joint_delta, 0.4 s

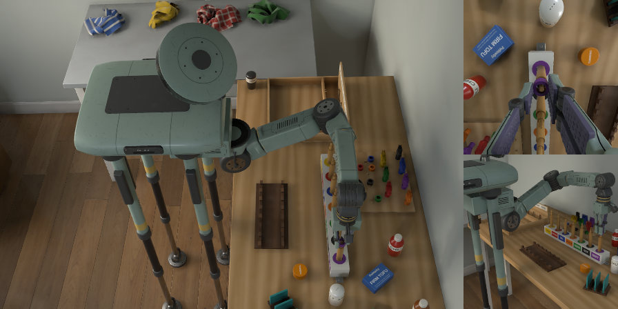R joints -10 113 79 99 66 97 -2, 577 -331 172, 0 0 -100, -100 0 0, 21. Torso joints 616. Base. Camera 363 -1213 1680, -8 63 -77, 100 3 -7

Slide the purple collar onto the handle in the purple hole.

R499494506508506492497490 B500500500
